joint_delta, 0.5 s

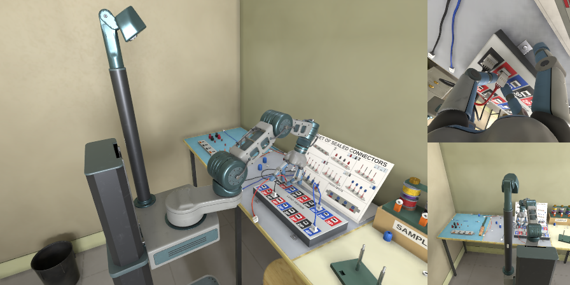R joints 13 -18 55 66 -29 81 126, 606 53 75, -39 4 -92, -6 -100 -2, 16, tips 0 -16 157, 97 0 156, 0 19 157, -97 0 156. Torso joints 592. Base. Camera -129 -678 731, 39 83 -40, 89 -45 -5

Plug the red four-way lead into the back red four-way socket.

R476524523460506523493485t500505498i500500500m500490496r500500500 B500500500
